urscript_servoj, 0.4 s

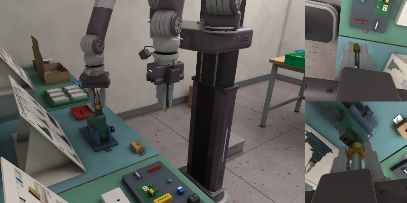R joints -25 58 24 68 -1 30 149, 480 4 178, 0 -1 -100, -84 55 0, 28. L joints 19 25 37 100 1 18 70, 383 300 267, 0 -1 -100, 100 0 0, 11. Torso joints 876. Base. Camera 758 818 553, -50 -77 -40, -84 54 0
servoj([-0.4330, 1.0146, 0.4189, 1.1913, -0.0098, 0.5187, 2.5946]) # right
rq_move(180) # right
servoj([0.3359, 0.4306, 0.6486, 1.7484, 0.0214, 0.3133, 1.2132]) # left
rq_move(226) # left
set_torso([0.876])
set_base([0.000, 0.000, 0.0000])

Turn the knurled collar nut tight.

servoj([-0.4332, 1.0164, 0.4170, 1.1888, -0.0113, 0.5225, 2.6048]) # right
rq_move(131) # right
servoj([0.3363, 0.4296, 0.6490, 1.7496, 0.0215, 0.3126, 1.2128]) # left
rq_move(255) # left
set_base([0.000, 0.000, -0.0001])
